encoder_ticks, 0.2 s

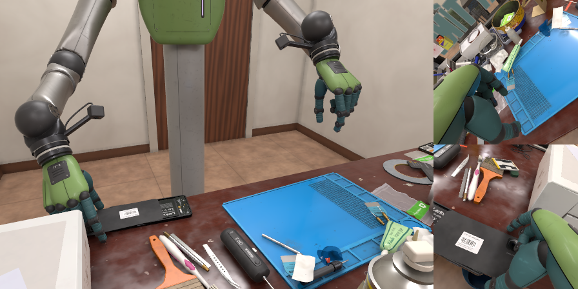R joints 36 18 -27 57 54 -52 -8, 662 -159 13, -11 33 -94, 96 29 0, 59, tips 15 -4 124, 15 97 125, 7 43 74, -10 40 66, -21 39 59. L joints 18 46 -20 113 25 -82 43, 527 333 157, 0 3 -100, -97 -24 0, 29, tips 15 -16 124, 15 -77 125, 6 -44 74, -10 -40 66, -22 -39 60. Camera 1145 19 382, -91 9 -41, 9 100 2
2462,2252,1737,2701,2666,1458,1957,59,15,-4,124,15,97,125,7,43,74,-10,40,66,-21,39,59,2256,2570,1818,3334,2334,1113,2534,29,15,-16,124,15,-77,125,6,-44,74,-10,-40,66,-22,-39,60

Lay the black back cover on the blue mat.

2460,2250,1736,2700,2666,1458,1958,58,15,-1,124,15,94,125,7,44,74,-10,40,66,-22,39,59,2256,2570,1818,3334,2334,1113,2534,29,15,-16,124,15,-77,125,6,-44,75,-9,-41,66,-21,-39,59
